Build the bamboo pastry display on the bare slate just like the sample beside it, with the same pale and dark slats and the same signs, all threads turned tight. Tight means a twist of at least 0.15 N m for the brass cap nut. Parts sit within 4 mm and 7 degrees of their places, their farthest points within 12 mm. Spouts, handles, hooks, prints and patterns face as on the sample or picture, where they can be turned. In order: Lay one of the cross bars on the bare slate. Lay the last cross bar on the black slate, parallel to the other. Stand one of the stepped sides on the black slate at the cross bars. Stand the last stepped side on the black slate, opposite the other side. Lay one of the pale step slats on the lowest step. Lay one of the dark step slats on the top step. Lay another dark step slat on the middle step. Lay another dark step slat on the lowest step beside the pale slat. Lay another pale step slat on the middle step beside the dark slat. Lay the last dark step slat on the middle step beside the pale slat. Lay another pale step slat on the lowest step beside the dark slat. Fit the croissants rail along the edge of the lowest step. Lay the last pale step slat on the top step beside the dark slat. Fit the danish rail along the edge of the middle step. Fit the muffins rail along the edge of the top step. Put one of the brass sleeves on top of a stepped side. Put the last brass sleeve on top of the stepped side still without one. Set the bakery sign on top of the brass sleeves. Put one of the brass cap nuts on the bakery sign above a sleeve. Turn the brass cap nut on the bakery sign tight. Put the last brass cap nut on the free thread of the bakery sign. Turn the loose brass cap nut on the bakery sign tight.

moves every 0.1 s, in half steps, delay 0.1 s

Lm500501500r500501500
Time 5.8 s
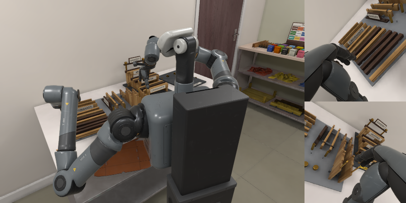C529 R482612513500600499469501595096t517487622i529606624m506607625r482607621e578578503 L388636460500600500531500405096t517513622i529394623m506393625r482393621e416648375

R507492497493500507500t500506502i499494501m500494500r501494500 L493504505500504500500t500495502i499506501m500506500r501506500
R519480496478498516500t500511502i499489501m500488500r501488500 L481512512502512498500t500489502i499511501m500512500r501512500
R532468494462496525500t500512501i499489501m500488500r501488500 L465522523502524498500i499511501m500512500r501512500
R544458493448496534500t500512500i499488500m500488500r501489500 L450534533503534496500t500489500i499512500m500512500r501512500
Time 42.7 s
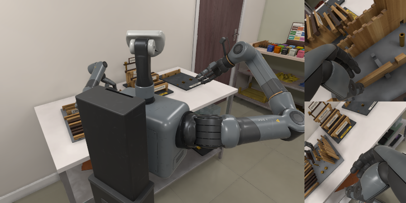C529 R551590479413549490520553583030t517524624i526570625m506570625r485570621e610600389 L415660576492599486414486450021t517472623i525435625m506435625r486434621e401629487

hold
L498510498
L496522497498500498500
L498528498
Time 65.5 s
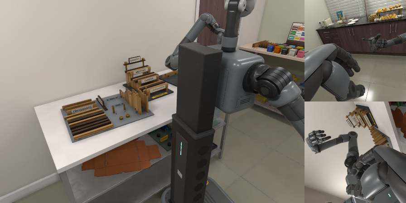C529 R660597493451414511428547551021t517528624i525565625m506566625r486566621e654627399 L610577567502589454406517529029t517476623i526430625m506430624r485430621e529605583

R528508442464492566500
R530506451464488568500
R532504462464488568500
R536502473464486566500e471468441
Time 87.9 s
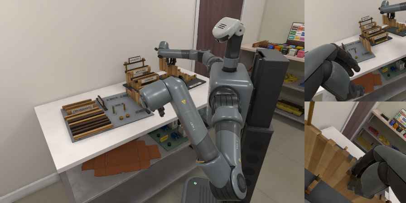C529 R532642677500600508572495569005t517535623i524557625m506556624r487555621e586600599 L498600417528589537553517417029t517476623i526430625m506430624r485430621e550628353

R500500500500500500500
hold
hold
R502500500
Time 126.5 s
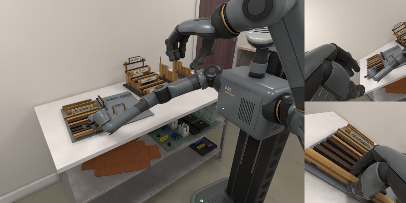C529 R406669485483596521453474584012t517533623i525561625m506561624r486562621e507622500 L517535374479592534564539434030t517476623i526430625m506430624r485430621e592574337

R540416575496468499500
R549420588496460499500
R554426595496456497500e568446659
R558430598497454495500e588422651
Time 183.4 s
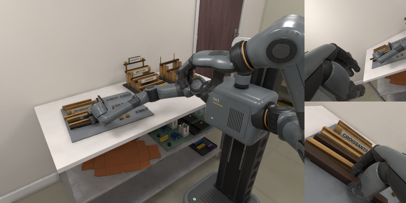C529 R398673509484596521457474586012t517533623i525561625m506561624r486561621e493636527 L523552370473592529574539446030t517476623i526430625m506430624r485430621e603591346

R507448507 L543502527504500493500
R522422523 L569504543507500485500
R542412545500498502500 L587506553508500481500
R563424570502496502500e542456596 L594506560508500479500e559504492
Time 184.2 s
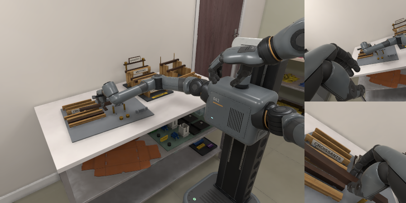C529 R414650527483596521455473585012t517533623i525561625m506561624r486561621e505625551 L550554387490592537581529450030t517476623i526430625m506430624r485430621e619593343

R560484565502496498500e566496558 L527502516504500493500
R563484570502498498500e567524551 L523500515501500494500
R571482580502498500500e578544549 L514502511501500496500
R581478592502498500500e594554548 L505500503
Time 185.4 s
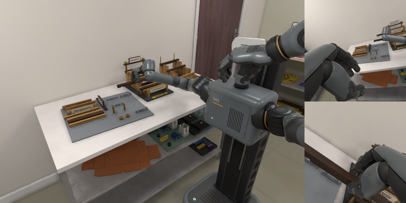C529 R464637582479595523449469580012t517533623i525561625m506561624r486561621e563644574 L558555392496592540583526451030t517476623i526430625m506430624r485430621e624593343

R600476588504498501500e572540470
R603478584504496499500e558546465
R604480580e555530468
R606478579502498500500e561512472
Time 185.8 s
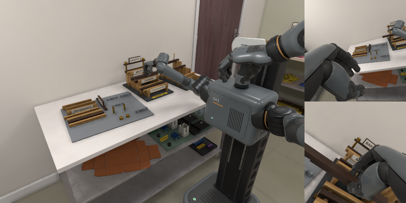C529 R485632601477594524446467578012t517533623i525561625m506561624r486561621e579652568 L558555392495592540583526451030t517476623i526430625m506430624r485430621e624593343

R609476577502498500500e539522471
R613476576502498500500e524524474
R610478571502496500500
R610478571
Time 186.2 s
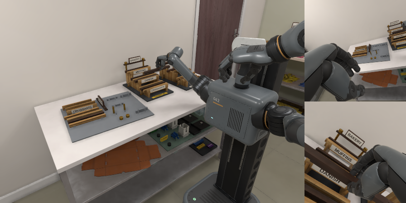C529 R506627616476594524445466576012t517533623i525561625m506561624r486561621e588657562 L558555392495592540583526451030t517476623i526430625m506430624r485430621e624593343

R612476572502498500500
R612476572502498500500
R612476572502498500500
R610478571502498500500e504480511
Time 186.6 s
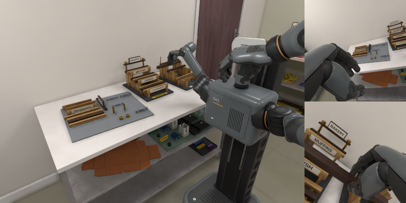C529 R532622633475594525443465574012t517533623i525561625m506561624r486561621e596653560 L558555392495592540583526451030t517476623i526430625m506430624r485430621e624593343

R612482572502496500500e496478518
R609490573502496500500e509468514
R604508568502498500500e519468506
R596536560502498500500e516482499
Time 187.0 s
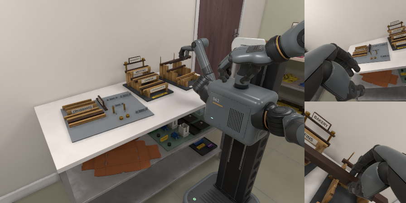C529 R556618649473593525441464572012t517533623i525561625m506561624r486561621e598647563 L558555392496592540583526451030t517476623i526430625m506430624r485430621e624593343

R575562550502498500500
R554576536
R534582523
R523586515
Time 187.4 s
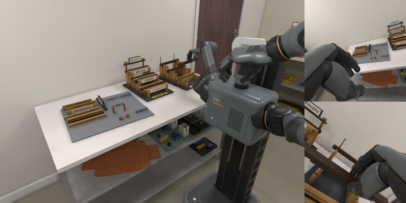C529 R571627660471592525440462570012t517533623i525561625m506561624r486561621e601646562 L558555392495592540583526451030t517476623i526430625m506430624r485430621e624593343

R516588509500500498500
R511588506
R505576505
R502556502
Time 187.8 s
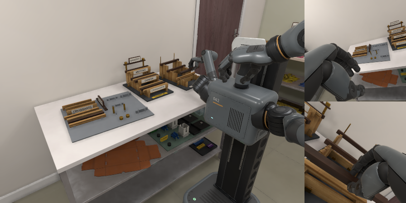C529 R576649663472593525440462570012t517533623i525561625m506561624r486561621e600654557 L558555392495592540583526451030t517476623i526430625m506430624r485430621e624593343

R502532500
hold
R500500500
hold
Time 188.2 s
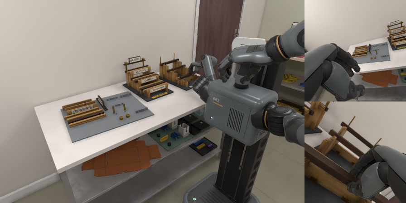C529 R576657663472593525440462570012t517533623i525561625m506561624r486561621e599657555 L558555392495592540583526451030t517476623i526430625m506430624r485430621e624593343

hold
R498502500500498502500
R492508500501498504500
R489516502503498505500
R489520504501498504500
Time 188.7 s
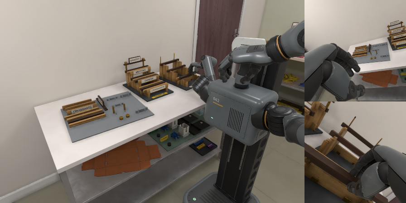C529 R575658663470592526440461569012t517533623i525561625m506561624r486561621e599657555 L558555392495592540583526451030t517476623i526430625m506430624r485430621e624593343

R493520503
R498520502
R500516500
hold
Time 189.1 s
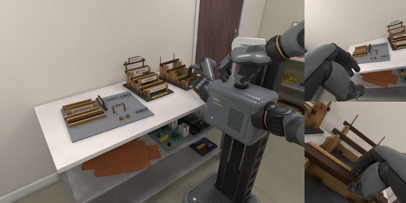C529 R574662664468591526440460569012t517533623i525561625m506561624r486561621e598659555 L558555392495592540583526451030t517476623i526430625m506430624r485430621e624593343

hold
Rt501519493i499489496m500496498
Rt501509497i500495498m500498499r500499500
Rt500499500i500501500m500500501r500501500
Rm500501500
Rt500499500i500501500m500502500r500502500
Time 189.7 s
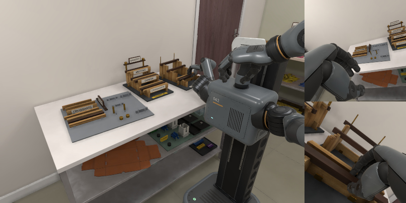C529 R574663664468591526440460569013t516532623i525562625m506561624r486561621e598659554 L558555392495592540583526451030t517476623i526430625m506430624r485430621e624593343

Rt500499500i500501500r500502500
Ri500501500
R502494498t500499500i500501500
R503484496
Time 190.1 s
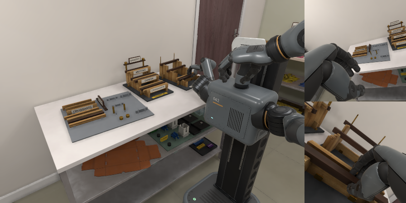C529 R574663664468591526440460569017t516530623i525564625m506563624r486564621e598659554 L558555392495592540583526451030t517476623i526430625m506430624r485430621e624593343

R503478496
R503478496
R503484496
hold
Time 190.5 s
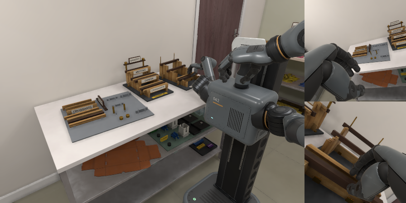C529 R575659663468591526440460569018t516530623i525564625m506563624r486564621e599658555 L558555391495592540583526451030t517476623i526430625m506430624r485430621e624593343

Rm500501500
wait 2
R492494498
R477484493501500496500
R458470487499498494500
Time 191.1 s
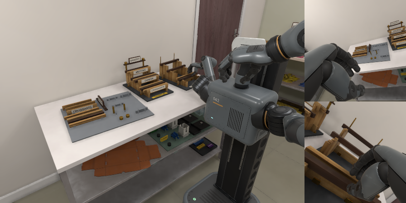C529 R574658663468591526440460569018t516530623i525564625m506564624r486564621e599658555 L558555392495592540583526451030t517476623i526430625m506430624r485430621e624593343

R439460481500498492500
R418454473500498492500
R399452463500496492500
R390454457500494492500
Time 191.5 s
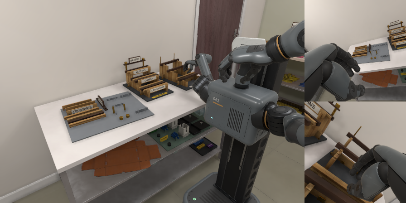C529 R562650658473593525437463568018t516530623i525564625m506564624r486564621e597658555 L558555392495592540583526451030t517476623i526430625m506430624r485430621e624593343

R388458450501494494500
R387462444500492498500
R386466440498492500500e465506513
R389472436498492500500e462506515
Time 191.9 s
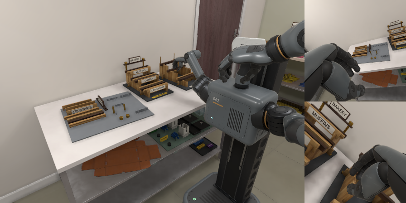C529 R538641648477594524432466565018t516530623i525564625m506564624r486564621e592659558 L558555392495592540583526451030t517476623i526430625m506430624r485430621e624593343

R393476433498490500500e465504513
R396478430496488499500e465502513
R397480426496488501500
R396482420495488503500
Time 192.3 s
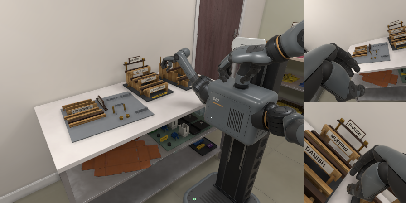C529 R515635633476595521428468561018t516530623i525564625m506564624r486564621e585660560 L558555392495592540583526451030t517476623i526430625m506430624r485430621e624593343

R397484416493488503500
R397486414492486500500
R402488412492486500500
R406490409492486500500
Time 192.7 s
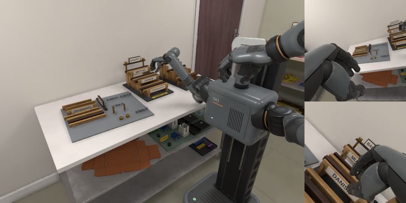C529 R493632615474595515423470556018t516530623i525564625m506564624r486564621e575660563 L558555392495592540583526451030t517476623i526430625m506430624r485430621e624593343

R408492410492486500500
R410492410490488500500
R413494409490488498500
R413494407489488496500
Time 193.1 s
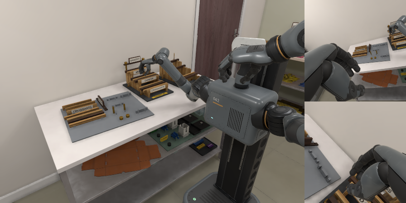C529 R473630595473596506417474550018t516530623i525564625m506564624r486564621e564658566 L558555392495592540583526451030t517476623i526430625m506430624r485430621e624593343

R411494404489488496500e436470511
R410496402487490493500e432464511
R412498402487492491500e427460506
R411498404488494489500e422454500
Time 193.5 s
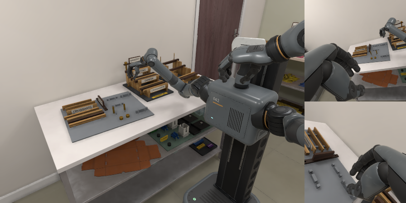C529 R455629574478597497413482545018t516530623i525564625m506564624r486564621e550651569 L558555392495592540583526451030t517476623i526430625m506430624r485430621e624593343

R413500409490498488500e421448496
R412504413490504488500e422442492
R411510416491508486500
R413518427493516484500
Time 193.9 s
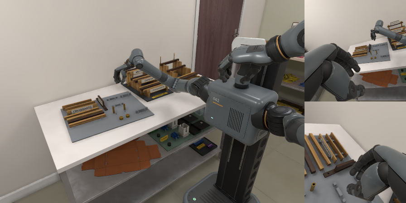C529 R436629554488599490411494545018t516530623i525564625m506564624r486564621e533640568 L558555392495592540583526451030t517476623i526430625m506430624r485430621e624593343

R415526438495522485500
R420536451498526487500
R430544463502530490500
R439550471503532495500
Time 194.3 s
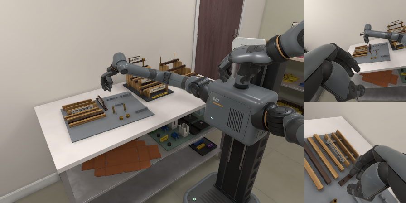C529 R419634540498599488419506559018t516530623i525564625m506564624r486564621e517624563 L558555391495592540583526451030t517476623i526430625m506430624r485430621e624593343

R442556476505532497500
R444562476507530497500
R445564468512528502500
R446566454517524506500
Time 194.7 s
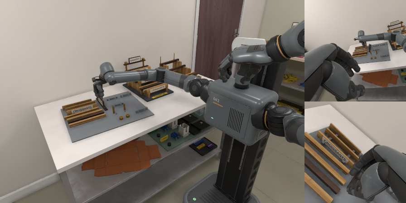C529 R406645536501600493436506577018t516530623i525564625m506564624r486564621e506617553 L558555392495592540583526451030t517476623i526430625m506430624r485430621e624593343

R448560442520520510500
R450550433523516515500
R459534432523510517500
R467520440519504516500
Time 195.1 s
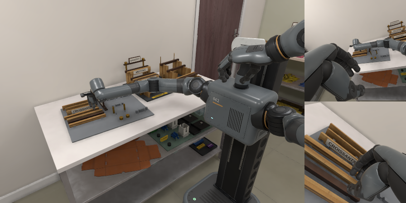C529 R395657526494599509450489586018t516530623i525564625m506564624r486564621e495627536 L558555392495592540583526451030t517476623i526430625m506430624r485430621e624593343

R477512454516500513500
R486506471510498510500
R493502486
hold
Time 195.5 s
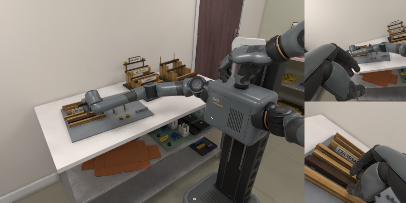C529 R389660516484597520452474584018t516530623i525564625m506564624r486564621e491630525 L558555391495592540583526451030t517476623i526430625m506430624r485430621e624593343

R500500500
hold
R500502500
R502512500
R502522500
